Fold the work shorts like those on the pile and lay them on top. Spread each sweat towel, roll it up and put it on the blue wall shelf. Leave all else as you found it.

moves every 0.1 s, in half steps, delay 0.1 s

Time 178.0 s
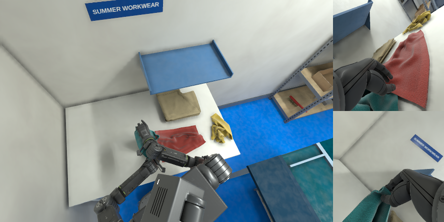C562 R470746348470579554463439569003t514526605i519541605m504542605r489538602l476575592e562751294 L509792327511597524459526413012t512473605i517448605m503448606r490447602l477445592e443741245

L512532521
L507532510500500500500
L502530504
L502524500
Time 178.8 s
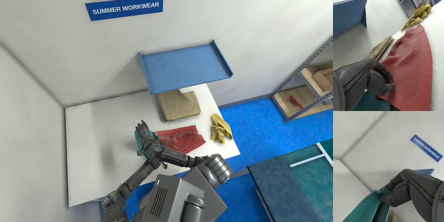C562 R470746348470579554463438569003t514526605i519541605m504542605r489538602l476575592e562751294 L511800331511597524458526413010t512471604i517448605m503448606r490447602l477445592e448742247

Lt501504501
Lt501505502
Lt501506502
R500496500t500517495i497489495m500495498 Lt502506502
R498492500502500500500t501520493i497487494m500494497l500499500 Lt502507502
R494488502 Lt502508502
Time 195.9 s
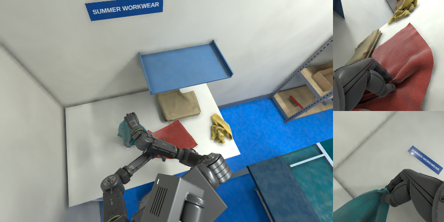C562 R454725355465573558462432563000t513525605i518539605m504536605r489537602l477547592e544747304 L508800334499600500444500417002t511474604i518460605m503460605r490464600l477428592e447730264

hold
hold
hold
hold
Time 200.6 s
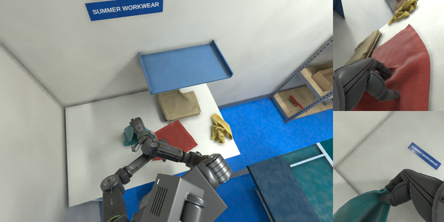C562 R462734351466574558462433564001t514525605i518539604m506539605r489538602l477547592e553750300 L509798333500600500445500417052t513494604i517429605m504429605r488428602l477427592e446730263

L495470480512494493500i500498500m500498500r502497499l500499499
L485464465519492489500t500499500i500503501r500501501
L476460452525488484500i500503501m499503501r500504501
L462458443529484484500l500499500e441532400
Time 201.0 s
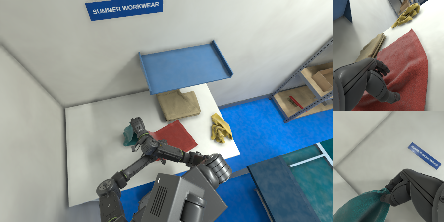C562 R462734351466574558462433564001t514525605i518539604m506539605r489538602l477547592e553750300 L507793329505599509449510415054t513494604i517427605m504427605r489426602l477426591e440733255

L449462435527482484500e444530386
L435468431525482488500e445522380
L425476429521484490500
L417482432518484493500
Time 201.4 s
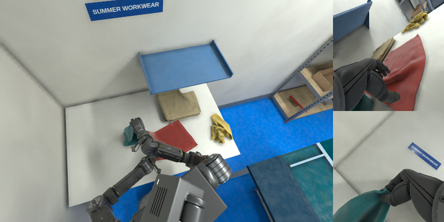C562 R462734351466574558462433564001t514525605i518539605m506539605r489538602l477547592e553750300 L498787319511596524459527413053t513493604i517428605m503428605r490427602l477426592e431738236

L411486436516484493500
L406486443516484493500
L400488449514484495500
L399488457512482497500
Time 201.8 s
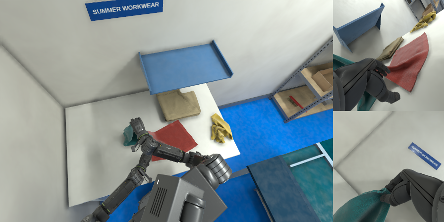C562 R462734351466574558462433564001t514525605i518539604m506539605r489538602l477547592e553750300 L483785309512593534468536412053t513493604i517428605m503428605r490427602l477426592e424736217

R500498498 L397490463508480497500
R492500497500498500500 L397490465508478499500
R480504495 L397492467506478500500
R464508495500494500500e477492520 L397492465506478500500
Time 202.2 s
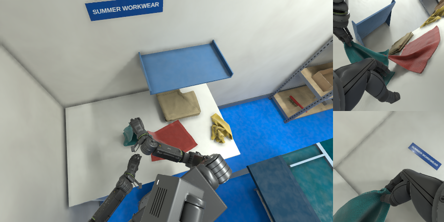C562 R460734351466574557462433564001t514525605i518539605m506539605r489538602l477547592e552750300 L465783304509592539479540411053t513493604i517428605m503428605r490427602l477426592e420732203

R450510496498492498500e470484534 L397492467506478500500
R442512500498490498500e467482538 L396492471504478500500
R438514504498490498500e465478541 L396492475502478500500
R438514508498488500500e465476545 L394494482500480500500
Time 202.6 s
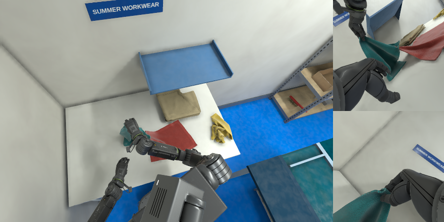C562 R451736351464575555458434562001t514525605i518539605m506539605r489538602l477547592e547747305 L448782299505591542491542410053t513493604i517428605m503428605r490427602l477426592e419727194

R441516512498488498500e465476543 L399494485500482502500
R443516520496488498500e466476535 L413494490500484502500
R448516528496486498500 L431494493500486502500
R452516536496488498500 L458496497
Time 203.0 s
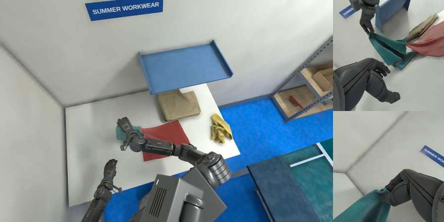C562 R440739354461576551453436561001t514525605i518539605m506539605r489538602l477547592e541743312 L432781297500591542499542409053t513493604i517428605m503428605r490427602l477426592e416722190

R457516543498488498500
R461516549498490500500
R466516553498490500500
R470514556498492500500
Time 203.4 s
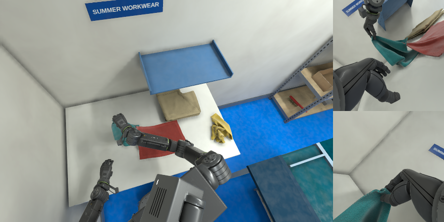C562 R433743361459577548449437558001t514525606i518539605m506539605r489538602l477547592e536739316 L429781297499591542501542409053t513493604i517428605m503428605r490427602l477426592e416722190

R472512558498492498500
R474510560498494498500
R478510558498494498500
R484508551498494500500
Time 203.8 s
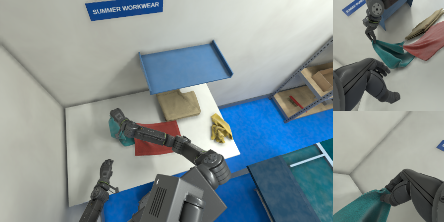C562 R428745371458579545446438557001t514525606i518539605m506539605r489538602l477547592e532735320 L429781297499591542501542409053t513493604i517428605m503428605r490427602l477426592e416722190

R489506541
hold
hold
R502498504
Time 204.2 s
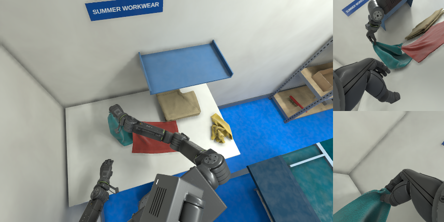C562 R426746376457579544445438557001t514525606i518539605m506539605r489538602l477547592e530732322 L429781297499591542501542409053t513493604i517428605m503428605r490427602l477426592e416722190

hold
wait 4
R504498500 L504498500
Re503494510
hold
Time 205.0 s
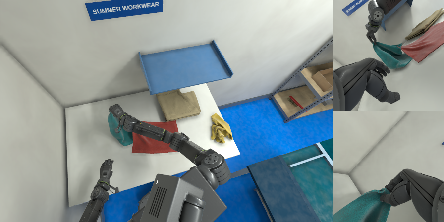C562 R426746377457579544445438557001t514525606i518539605m506539605r489538602l477547592e530732323 L429781297499591542501542409053t513493604i517428605m503428605r490427602l477426592e416722190

L504498500
hold
hold
R504486494502498500500
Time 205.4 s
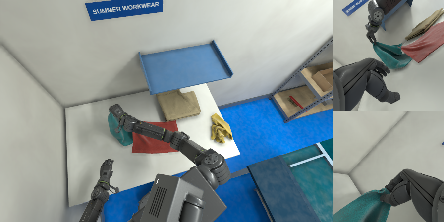C562 R426746377457579544445438556001t514525606i518539605m506539605r489538602l477547592e530732323 L429781297499591542501542409053t513493604i517428605m503428605r490427602l477426592e416722190

R503472488504498502500
R502454478504500506500
R502442472507500508500
R504432466507500508500
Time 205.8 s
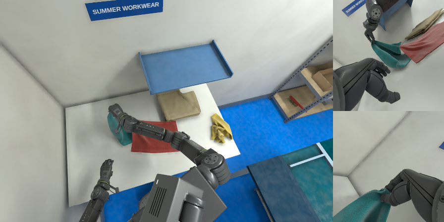C562 R426740374455577546446436555001t514525606i518539605m506539605r489538602l477547592e531732323 L429781297499591542501542409053t513493604i517428605m503428605r490427602l477426592e416722190

R506428466509500507500
R506426466509500507500
R508426465509500509500
R510426467509500509500
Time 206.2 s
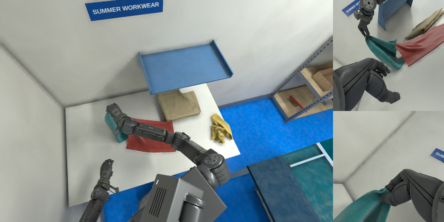C562 R426728368452572549449431552001t514525605i518539605m506539605r489538602l477547592e532732323 L429781297499591542501542409053t513493604i517428605m503428605r490427602l477426592e416722190

R512426467509500509500
R512426467511500509500e500496506
R514426467511500511500
R514426469511500511500
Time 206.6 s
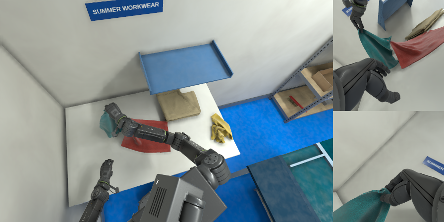C562 R427716363448567553453426548001t514525605i518539605m506539605r489538602l477547592e532732323 L429781297499591542501542409053t513493604i517428605m503428605r490427602l477426592e416722190

R514426469509500511500e499486514
R512426469511500509500e500476526
R512428469511500509500e498476524
R512438473509500507500
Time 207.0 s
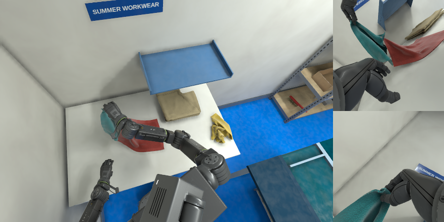C562 R429704358444561557457420543001t514526605i518539605m506539606r489538602l477547592e531730326 L429781297499591542501542409053t513493604i517428605m503428605r490427602l477426592e416722190

R511450479507500508500
R507470487
hold
R504494498
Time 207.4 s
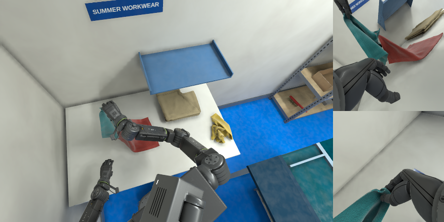C562 R430697356443557559460418541001t514526605i518540605m506539606r489538602l477547592e530728327 L429781297499591542501542409053t513493604i517428605m503428605r490427602l477426592e416722190

hold
hold
hold
hold
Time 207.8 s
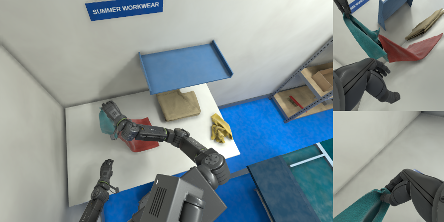C562 R430697356443557559460418541001t514526605i518540605m506539606r489538602l477547592e530728327 L429781297499591542501542409053t513493604i517428605m503428605r490427602l477426592e416722190

hold
hold
hold
hold
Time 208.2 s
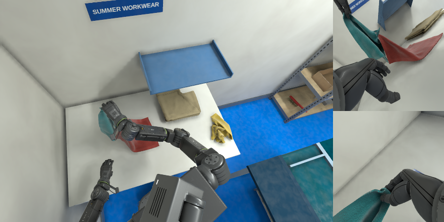C562 R430697355443557559460418541001t514526605i518540605m506539606r489538602l477547592e530728327 L429781297499591542501542409053t513493604i517428605m503428605r490427602l477426592e416722190

hold
hold
hold
hold
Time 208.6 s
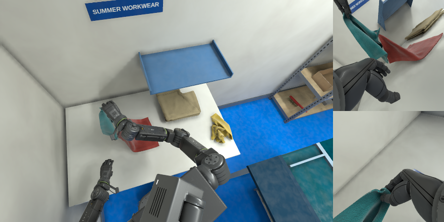C562 R430697355443557559460418541001t514526605i518540605m506539606r489538602l477547592e530728327 L429781297499591542501542409053t513493604i517428605m503428605r490427602l477426592e416722190

hold
hold
hold
hold
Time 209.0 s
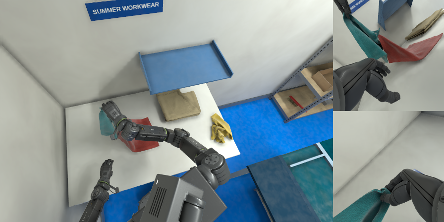C562 R430697355443557559460418541001t514526605i518540605m506539606r489538602l477547592e530728327 L429781297499591542501542409053t513493604i517428605m503428605r490427602l477426592e416722190

hold
hold
hold
hold
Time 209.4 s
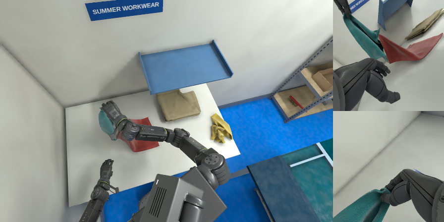C562 R430697355443557559460418541001t514526605i518540605m506539606r489538602l477547592e530728327 L429781297499591542501542409053t513493604i517428605m503428605r490427602l477426592e416722190

hold
hold
hold
hold
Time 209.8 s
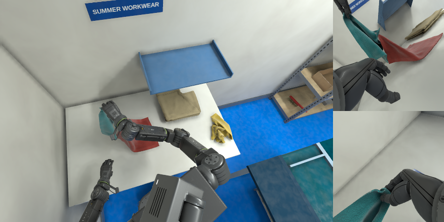C562 R430697355443557559460418541001t514526605i518540605m506539606r489538602l477547592e530728327 L429781297499591542501542409053t513493604i517428605m503428605r490427602l477426592e416722190

hold
hold
hold
hold
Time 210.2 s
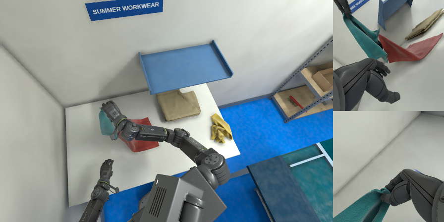C562 R430697355443557559460418541001t514526605i518540605m506539606r489538602l477547592e530728327 L429781297499591542501542409053t513493604i517428605m503428605r490427602l477426592e416722190

hold
hold
hold
hold
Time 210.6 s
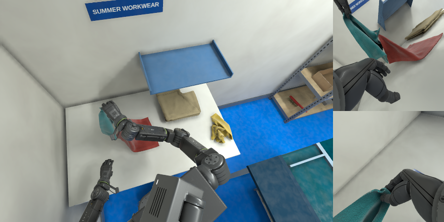C562 R430697355443557559460418541001t514526605i518540605m506539606r489538602l477547592e530728327 L429781297499591542501542409053t513493604i517428605m503428605r490427602l477426592e416722190

hold
hold
hold
hold
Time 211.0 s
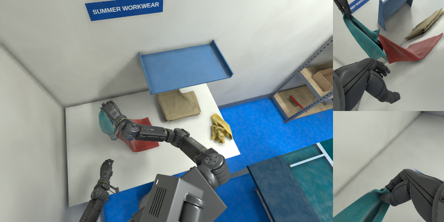C562 R430697355443557559460418541001t514526605i518540605m506539606r489538602l477547592e530728327 L429781297499591542501542409053t513493604i517428605m503428605r490427602l477426592e416722190

hold
hold
hold
hold
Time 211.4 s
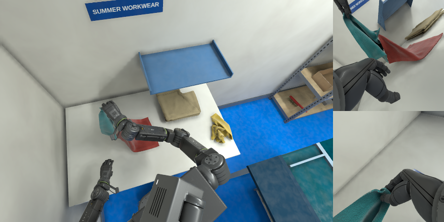C562 R430697355443557559460418541001t514526605i518540605m506539606r489538602l477547592e530728327 L429781297499591542501542409053t513493604i517428605m503428605r490427602l477426592e416722190

hold
hold
hold
hold
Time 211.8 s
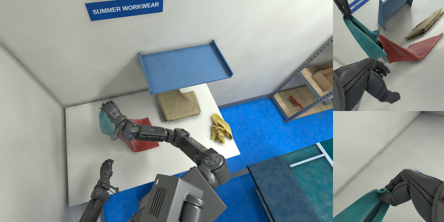C562 R430697355443557559460418541001t514526605i518540605m506539606r489538602l477547592e530728327 L429781297499591542501542409053t513493604i517428605m503428605r490427602l477426592e416722190

hold
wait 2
R505508492
R509520481498500498500
R514536471496500496500
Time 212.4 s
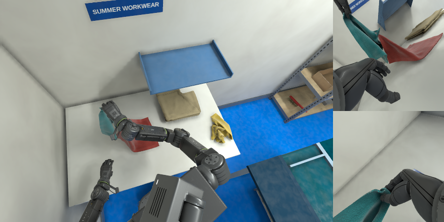C562 R430698355443557559460418541001t514526605i518540605m506539606r489538602l477547592e531729326 L429781297499591542501542409053t513493604i517428605m503428605r490427602l477426592e416722190

R518550465496500494500
R518562465494500494500
R516570471494500494500e524528478
R515574481491500493500
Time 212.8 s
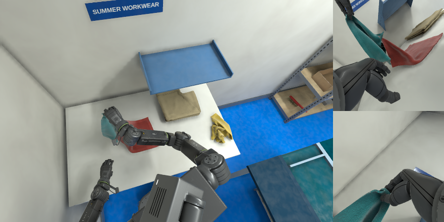C562 R432707350444561557458420543001t514526605i518540605m506539606r489538602l477547592e534734322 L429781297499591542501542409053t513493604i517428605m503428605r490427602l477426592e416722190

R513578491491500493500
R510578503491500493500
R509576513491500493500
R508574522491500491500
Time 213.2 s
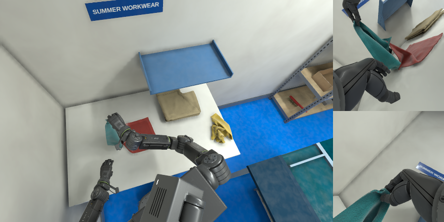C562 R433720348447565554454424547001t514526605i518539605m506539606r489538602l477547592e538738319 L429781297499591542501542409053t513493604i517428605m503428605r490427602l477426592e416722190

R506572530491500491500e518502505
R507568538493500492500
R507564546494500494500
R508560552496498494500
